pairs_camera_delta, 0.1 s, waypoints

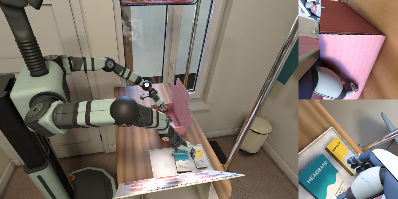R 166 271 865, -3 80 60, 100 -2 7, 81, tips 13 -8 104, 18 86 105, 3 86 105, -11 86 103. L 99 69 1196, 56 62 55, -29 -48 83, 4, tips 7 -30 104, 18 -46 104, 4 -48 104, -11 -50 102. Base. Camera 1661, 1 -80 -60

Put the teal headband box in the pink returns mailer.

R: position x=+0 y=+31 z=+25 thumb thumb_x=+0 thumb_y=+0 thumb_z=+0 index index_x=+0 index_y=+0 index_z=+0 middle middle_x=+0 middle_y=+1 middle_z=-1 ring ring_x=+0 ring_y=+0 ring_z=+0 | L: position x=+0 y=+0 z=+1 rotation rx=-0.1 ry=+0.0 rz=+0.0 grip=-4 thumb thumb_x=+4 thumb_y=-18 thumb_z=-7 index index_x=-1 index_y=+7 index_z=-3 middle middle_x=+0 middle_y=+6 middle_z=-3 ring ring_x=+0 ring_y=+5 ring_z=-2 | base forward=+1 left=+0 turn_left=+0.1
